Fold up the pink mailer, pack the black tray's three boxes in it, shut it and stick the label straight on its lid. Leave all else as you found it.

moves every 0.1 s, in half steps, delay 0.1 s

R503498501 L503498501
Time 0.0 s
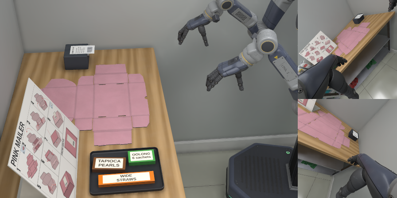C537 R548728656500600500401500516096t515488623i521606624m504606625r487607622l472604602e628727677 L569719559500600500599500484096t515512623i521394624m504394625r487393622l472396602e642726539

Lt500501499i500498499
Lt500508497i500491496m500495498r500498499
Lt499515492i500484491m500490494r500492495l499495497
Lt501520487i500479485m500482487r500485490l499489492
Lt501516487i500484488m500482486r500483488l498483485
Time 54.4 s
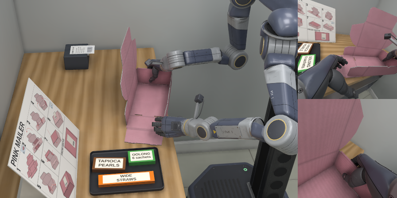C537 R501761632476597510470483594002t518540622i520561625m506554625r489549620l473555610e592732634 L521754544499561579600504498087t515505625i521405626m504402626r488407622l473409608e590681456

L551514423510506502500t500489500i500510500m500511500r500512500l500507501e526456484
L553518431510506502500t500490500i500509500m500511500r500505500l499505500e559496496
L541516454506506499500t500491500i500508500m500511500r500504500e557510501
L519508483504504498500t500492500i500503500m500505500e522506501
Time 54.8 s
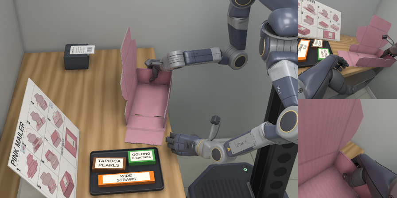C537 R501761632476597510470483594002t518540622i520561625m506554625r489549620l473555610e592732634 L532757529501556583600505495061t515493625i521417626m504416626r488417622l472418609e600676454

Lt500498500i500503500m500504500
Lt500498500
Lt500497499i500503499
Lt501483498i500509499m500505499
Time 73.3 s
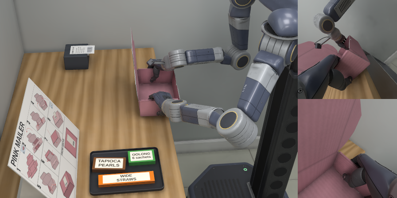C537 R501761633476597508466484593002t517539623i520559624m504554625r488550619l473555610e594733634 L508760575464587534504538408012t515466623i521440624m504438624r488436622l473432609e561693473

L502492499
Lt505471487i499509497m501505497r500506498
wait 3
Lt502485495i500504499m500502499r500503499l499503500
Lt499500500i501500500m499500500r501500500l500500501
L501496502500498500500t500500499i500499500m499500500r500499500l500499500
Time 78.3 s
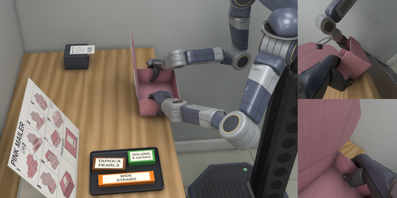C537 R501761633476597509466483593003t517540622i521560624m504554625r488550619l473555610e594732634 L508760576465588532504536407014t514470624i521443623m504441623r488438621l473432609e560694473

L501504508473500499500t500496499i500502500
L500504509473500499500t501495499
L500504509474500501500t501496499
L500504509474500501500t501495499
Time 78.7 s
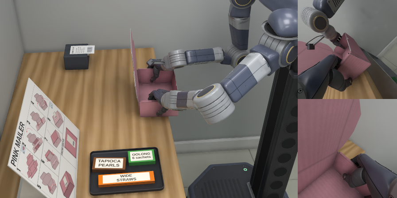C537 R501761633476597509466483593003t517540622i521560624m504554625r488550619l473555610e594732634 L508761576465592516504519402012t514470623i521444623m504441623r488438621l473433609e539670483

L499504507482500499500t501495498
hold
L501500502498500501500i500501499
Lt502498501i500495502m500497502r500503501l500506500
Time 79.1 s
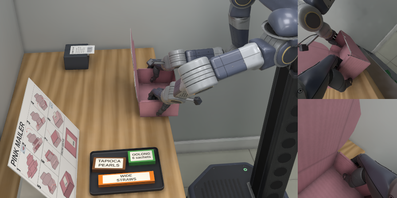C537 R501761633476597509466483593003t517540622i521560624m504554625r488550619l473555610e594733634 L508761576465593508504511401013t514470623i521443623m504441623r488438621l473433609e532661492

Lt502489498i500500501m500500501r500505501l500508500
Lt503478493i500508498m500504499
L501502502t504469487i499516493m501508496
Lr500506498
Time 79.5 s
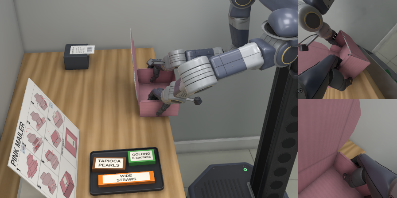C537 R501761633476597509466483593003t517540622i521560624m504555625r488551619l473555610e594733634 L508762576465593508505510401006t515465622i521446623m504443623r488442622l473440609e532661492

L502498505511502500500t503473488i499512495m500505498r500505498l500502500
L502496505524502500500i500513495
L501494502531500501500
L499492498529498502500t504473488l500502499
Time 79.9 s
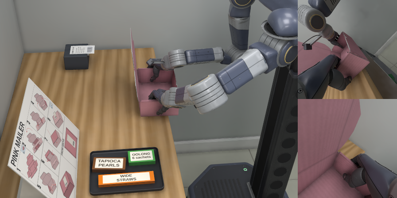C537 R501761634476597509467483593003t516540622i521560624m504555625r488551619l473555610e595733634 L508761576466591524504527404005t514465622i521446623m504444623r487443622l473439610e545678478

L499490498528498503500l500504499
L497490499525500502500i499512494m501505498r501505498
L496490500519498503500l500506499
Li499510495m500503498
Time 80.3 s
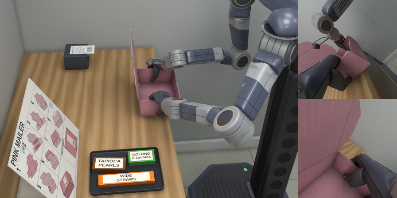C537 R501761633476597509466483593003t517540622i521560624m504555625r488551619l473555610e594733634 L508760576465587534504538407006t514467623i521448622m505445623r487443622l473437610e560694474

Lt505470487i499509496m500502499
L501492502
hold
hold
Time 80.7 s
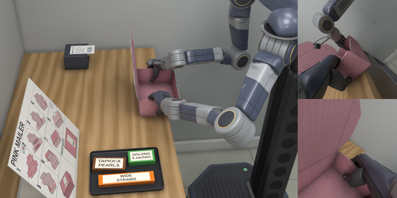C537 R501761633476597509466483593003t517540622i521560624m504555625r488551619l473555610e594733634 L508760576465588534503537407006t514467623i520448623m504445623r487443622l473437610e560693473

R504504498 L504498505495496502500
R501502497t492517493i500486495m501487493r500498499 L501502506482494504500t504475490i500506497m500501499r500503499l499506499
R488502497t493514495i500488496m501488494r500499500 L489502505488496503500t503479493i501504498l500506499
R473502494t493512495i500489496m501489494 L477500502499496503500t502483495i501504499m500501500
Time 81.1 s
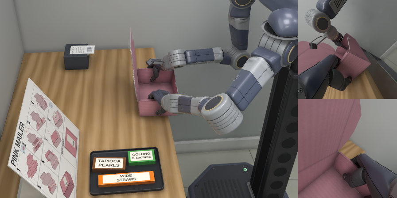C537 R500761633476597509466483593003t516539623i521560625m503555625r488551619l473555610e593733634 L506760576464590523505527404006t514466623i520447623m504444623r487443622l472439610e548681477

R463502490500496500500t494510496i500490497m501490495r501500500 L465500496t502485496i500503499m500501500
R453502488t494509496i500491497 L458500494503498501500t502486496i500502499m499500500
R447502489t494508497i500492497m502491495 L452502495t502487496
R442502488499496498500t494507497r499501500 L447502495503496501500t501488496i500501500e505528511
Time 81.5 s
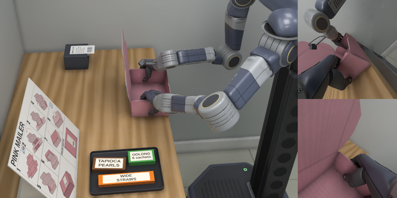C537 R488761632476597509465483592004t517539623i521561625m504555625r489552619l473555610e582732635 L495760575463590523506527404007t514467623i521447623m504444624r487443622l473440610e547684478

R441502489m501492496 L445500494m501500500r501502499e502528514
R438502488498496501500t495506498m500491496r499503501 L445500494i500501500e497526519
R440502487 L445502494500496500500t501488496e494522520
R442502488500496500500r500502501 L447502495t501489497i500500499
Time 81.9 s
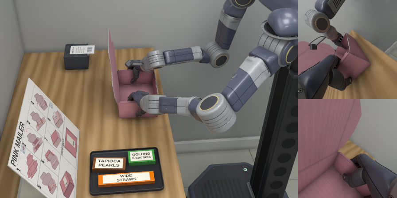C537 R474761630476597508464483592004t517539623i521560625m504555625r488555620l473555610e568730635 L482760573463590522508527404007t514468623i521447623m505444624r488443622l473440610e546687482

R445502489500496500500 L452500495501498502500m500499500
R449500490 L456500495501498502500r500501499
R458502490498496501500 L463502495t502488496r500502499l500503499
R467502490 L471502498501498502500
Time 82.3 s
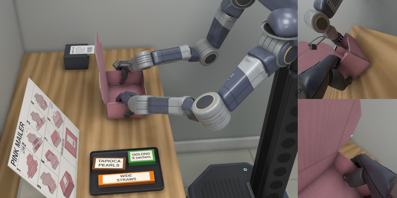C537 R464761629476597508462483591004t516538623i521560624m504555625r488555621l473555610e558726634 L472760572462590522509527404008t514468623i521446623m505443624r488443622l473440610e544690487

R482502495 L487506499496496506500
R496502495 L500510500490496513500t502488497
L504512500488496516500
R503502497501500502500 L507514501487496515500t501489497
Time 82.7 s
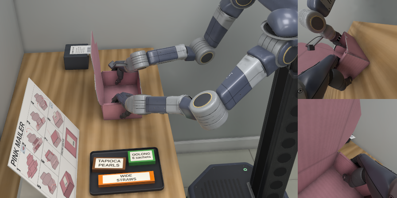C537 R462761628476597508462484591004t516538623i521560624m504555625r488555621l473555610e556725634 L471761571455588516510522403007t515466623i521446623m505443624r488443622l472440610e542688487

R501500497500504511500 L506520504481492517500t501491497
R499498498498510521500 L508526508478490519500l502503499
R499498498502512523500 L509524509479488518500i499502500
R499498498506512524500 L510522507482486519500t503491498
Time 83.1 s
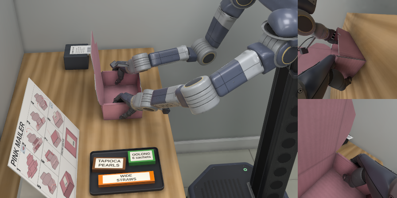C537 R462761629464592511472477593005t515537623i521560624m504555625r488555621l473555610e558726633 L471763572442581498517509402007t513467623i521446623m505443624r488443622l473441609e532672495

R499498498514508522500 L508520503488492512500t503490498i500501500r500502499l500501500
R498500496521506519500i499494498
R500500496523506518500t498506498i499496499m501494497 L505512498503504497500
R500502496523506516500t498508497m501494496 L505504498509508491500
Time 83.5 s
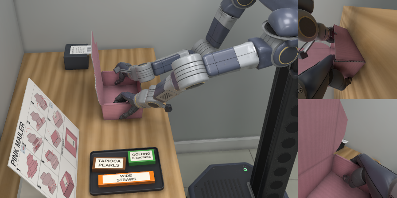C537 R461760629452584526480461590007t513533624i521558624m504553625r488555621l473555610e558726632 L471763572443582497517508402007t513467623i521446623m505443624r487443621l473442609e529667500

R502510495518506512500t500511497i500496499l499500500 L503498497512510488500
R504518494512506508500t501514496i500497499m500496498 L501492497512508488500l500501500
R504524494t504516495m500499500l501499499 L503492497508506492500t503487496i500502500m500502500
R503528497505508507500
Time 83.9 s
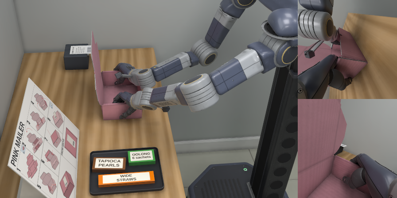C537 R461760629451582531480455587008t513532624i521558624m504552624r488555621l471555609e558726631 L471762571449586505514514402008t514467624i521446623m505443624r487443621l473441610e536678490

R503528497
Ri500497499 Lt503487496i500503499m500502500l500502499
R503528497 L503502501t503486496
L503502501500500500500
hold
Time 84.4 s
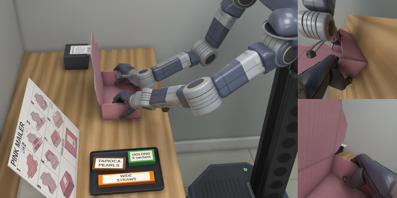C537 R461760629452582531479455587007t514533624i521558624m504553624r488555621l471555609e557726631 L471762571449586505513514402006t514467624i521447624m505445624r487443621l473441609e536678490

Ll500501500
R503526497 L503500501
R503512497 L503490501
R503500497t502511497i500497499l501500500 L503482501t502490497r500501500
R501498497t500504499i500499500m500499500 L505484502t500496499i500501500m500501500l500501500
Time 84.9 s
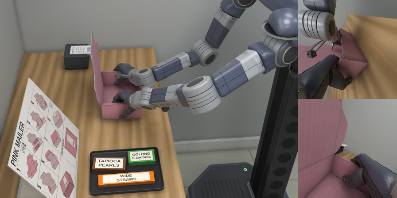C537 R461760628452582530480456587008t514533624i521558624m504552624r488555621l471555609e558726631 L470760571449586505514514402007t514468624i521448623m505445624r487443621l473441610e536676490

Rt499500500i500501500m500501500r500501500l500501500 Lt500500499i500499500m500499500r500499500l500499500
Rt500499500i500502500m500503500r500503500l500502500 Lt500501499i500497500m500497500r500497500l500497500
Rt500497500i500504500m500504500r500504500l500503500 Lt500501499i500495500m500495500r500496500l500496500
Rt500497499i500505500m500505500r500505500 Lt501502499i500495500m500495500r500495500l500495500
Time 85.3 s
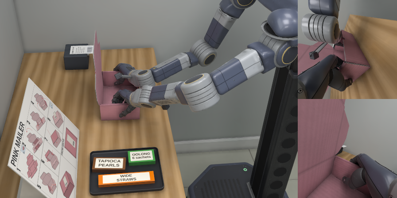C537 R461759628450580533483454587013t513530624i521561624m504555625r488558621l471558609e557726631 L471759571449586506513514402013t513472624i521445623m505443624r487441621l473438610e535674490

Rt501497500i500504501m500510501r500508501l500508500 Lt502502500i500492501m500493500r500493500l500493500
Rt502498500l502508500 Li500493502m500494501
R504500500498502501500t502497501i500503501m500508501r500507501l501512500 L504494498499500498500t501504501i500491502m500492501r500493500l500494500
R505482502486502493500t501496500i500506500m500507500r500507500l503512500 L504460498496500486500i500492501m500493501r500494500l500494500
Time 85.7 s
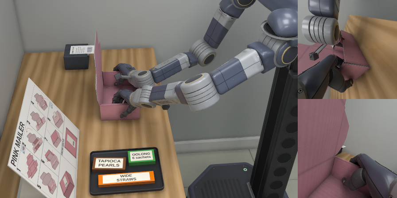C537 R461759628451580533484454587024t515526624i521565625m504565626r488566622l472567609e557726630 L471759571449586505513514402025t515475624i521436625m505434625r487433621l473431610e535673490

R506460504475502487500l501508500 L507428501491500475500i500494500
R505448507472498482500l500502500 L507422501484494474500
R507444510474490481500 L505432498480486478500
R508440508479482481500 L500452496483480481500
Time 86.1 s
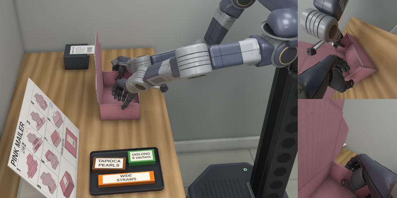C537 R462750629461591515476475594032t515523624i521571625m504570625r488571621l473574609e557726632 L473744570466594494520501402033t515477624i521430625m505429625r487429621l473426610e529644501

R510444507482476479500l500499500e493494518 L499472494489476481500
R508460508489472481500 L500484489494474481500
R509480505495468485500 L498488490498472481500e500480529
R511492504500468485500 L498490490498472481500e499492518
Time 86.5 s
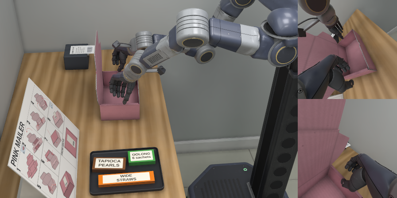C537 R465741630475597499451489586033t515523624i521571625m504570625r488571621l473574609e557726636 L473739568485597483540491409033t515477624i521430625m505429625r487429621l473426610e529633512

R511496504502466486500 L499492487498472481500e499496513
R508498503503466488500 L497494488500470480500e498502510
R508496503503466488500 L498496490499474483500e495506509
R510496502502466486500 L499498494498484490500e495508504
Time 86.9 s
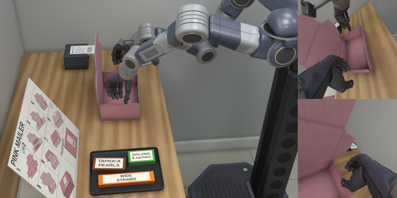C537 R467740630487599496429493570033t515523624i521571625m504570625r488571621l473574609e559726638 L472738566502598481556483419033t515477624i521430625m505429625r487429621l473426610e529632514

R509498500502464486500 L501500497
R507496501503464488500
R507494501503466488500
R508496499502466486500
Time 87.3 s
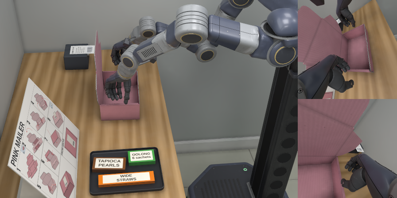C537 R469740630498600496412500548033t515523624i521571625m504570625r488571621l473574609e559726641 L472738566503598481557483420033t515477624i521430625m505429625r487429621l473426610e529633514

R505496498502466486500
R505496498502466486500
R507498497503466488500
R505496496503466488500
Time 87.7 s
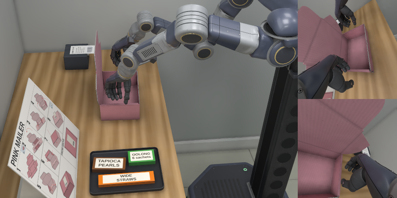C537 R470740630510600500403509523033t515523624i521571625m504570625r488571621l473574609e557725643 L472738566503598481557483420033t515477624i521430625m505429625r487429621l473426610e529633514

R505496496501468488500
R505498496501480493500
hold
R502498499
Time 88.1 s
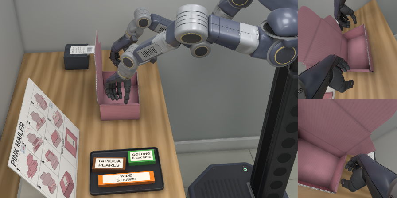C537 R470739630514599502402514511033t515523624i521571625m504570625r488571621l473574609e554723644 L472738566503598481557483420033t515477624i521430625m505429625r487429621l473426610e529633514

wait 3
L501500497
R504498500 L500504496
hold
R504500500 L503500497
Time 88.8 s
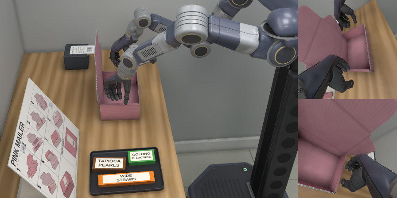C537 R471739630514599502402514512033t515523624i521571625m504570625r488571621l473574609e555723644 L472739565503598481557483420033t515477624i521430625m505429625r487429621l473426610e528633514

hold
hold
hold
R502498499
Le496520482
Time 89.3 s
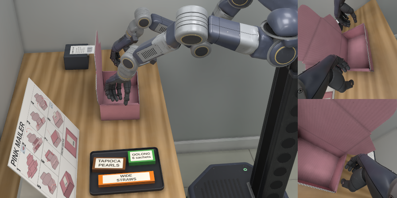C537 R471739630514599502402514512033t515523624i521571625m504570625r488571621l473574609e555723644 L472739565502598480557483420033t515477624i521430625m505429625r487429621l473426610e528633514

Le497530469
L502500499e497534469
L502500499502500499500e498536470
Le500538470
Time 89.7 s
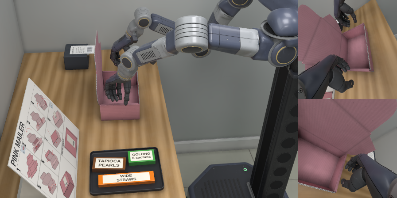C537 R471739630514599502402514512033t515523624i521571625m504570625r488571621l473574609e555723644 L472739565503598481557483419033t515477624i521430625m505429625r487429621l473426610e528639507

Le500542470
R501510497500502500500 L497510499500502500500e497546479
R501526493499506498500 L486528498500506500500
R501528493499506498500 L488530499500506500500
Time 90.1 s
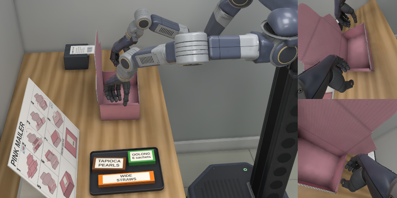C537 R471743629515599501402515514033t515523624i521571625m504570625r488571621l473574609e556724644 L470743565503598481554483418033t515477624i521430625m505429625r487429621l473426610e528649502

R501520497 L498522501
R504516498i500501501 L502518499
R504522500 L505522496i500496501
R504524498 L504524494i500494502
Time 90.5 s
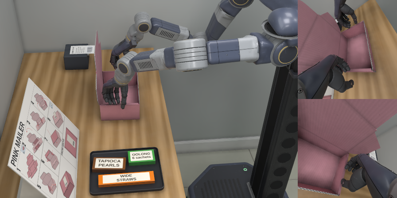C537 R470744629512599501402512515031t515523624i521568624m504570625r488571621l473574609e556724643 L469744566501598483554485418031t515477624i521434624m505430625r487429621l473426610e527651503

Ri501504501 L504522494i500493502
R510500502i501505502 L507498490i500492503m499499500
R513468505i501506502 L512466488i500490503
R511444515 L512444484i501493502
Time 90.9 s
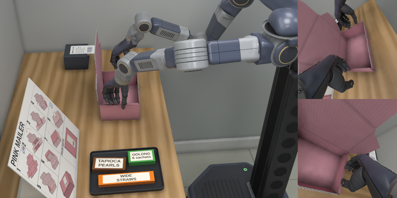C537 R471740629515599501402514515034t515523624i522573626m504570625r488571621l473574609e556724644 L470740564502598481554483418035t515477624i521426627m504429625r487429621l473426610e528649501

R515434524500500500500i500499500e478484519 L519436479i500501500
R521442539i499498499 L525442463i500504499
R520450555 L527450447
R520460570 L527460431
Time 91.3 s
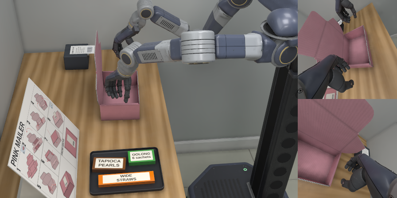C537 R475728640514599501402514515033t515523624i521571625m504570625r488571621l473574609e553722648 L475728554502598481554483418034t515477624i521429626m504429625r487429621l473426610e534639493

R520470581 L529470422
R515482559 L524482441
R509492525 L512494477
L503498497
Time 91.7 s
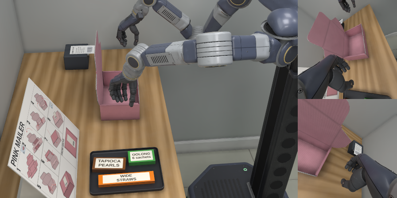C537 R477725650515599501402514515033t515523624i521571625m504570625r488571621l473574609e553721652 L479724544502598481554483418034t515477624i521429626m504429625r487429621l473426610e541635484

L500500500
hold
hold
hold
L504498505503502501500
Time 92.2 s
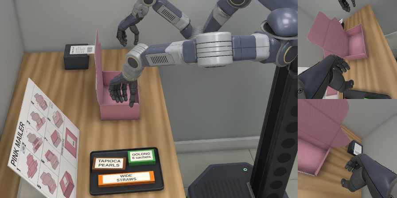C537 R477725650515599501402514515033t515523624i521571625m504570625r488571621l473574609e553721652 L479725544502598481554483418034t515477624i521429626m504429625r487429621l473426610e541635484

L506500513509504500500
L507500525517506503500e501522488
L507498536523508507500e504524485
L509492544530508509500e506532480
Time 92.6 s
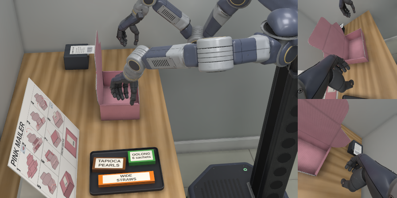C537 R477725650515599501402515515033t515523624i521571625m504570625r488571621l473574609e553721652 L479725550499600493550494414034t515477624i521429626m504429625r487429621l473426610e542639481

L507484550536506512500e510540474
L501476552540502517500e512546473
L494466546543496523500e516550471
L486456537543490527500e524556465
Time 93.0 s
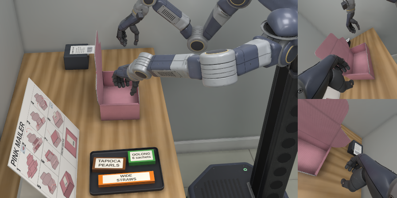C537 R477725650515599501402514515033t515523624i521571625m504570625r488571621l473574609e553721652 L479719563486596522548526416034t515477624i521429626m504429625r487429621l473426610e545647475

L477450521542482530500e529562466
Re495502502 L468446501539472529500e532568468
L462448478533464525500e535570471
L463458455525456522500e541572473
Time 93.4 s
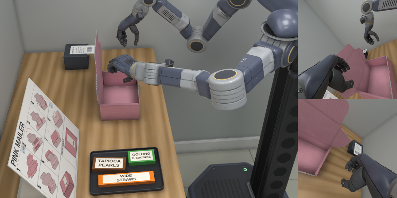C537 R477725650515599501402514515033t515523624i521571625m504570625r488571621l473574609e553721652 L469706562456579542555561443034t515477624i521429626m504429625r487429621l473426610e552661468

L468472433517450514500e545574478
L477490418509448505500e550574480
L492508414502452495500e551572486
L510526415495458485500e551568493
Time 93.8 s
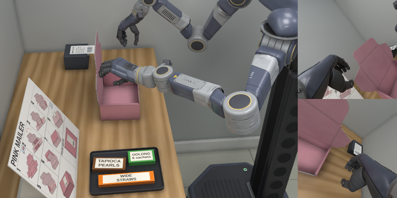C537 R477725650515599501402514515033t515523624i521571625m504570625r488571621l473574609e553721652 L464704546442576529569565468034t515477624i521429626m504429625r487429621l473426610e563676463

L529538422491464475500e551564497
L543546435491474469500e549560502
L557548451492486466500e546554506
L567544468491496465500e543548509
